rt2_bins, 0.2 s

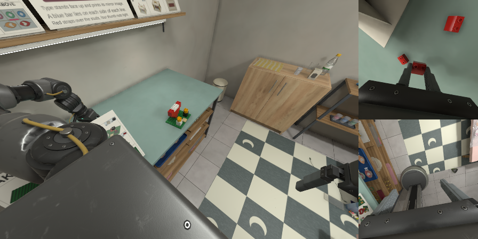R 346 -154 350, 0 0 -100, 0 -100 0, 110. L 153 736 76, 17 -10 -98, -47 87 -18, 31. Base. Head 40 47. Camera 111 75 645, 52 43 -74, 64 -77 1

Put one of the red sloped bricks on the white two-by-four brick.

0 128 128 128 128 128 128 0 166 115 129 146 123 54 255 128 128 128 128 128
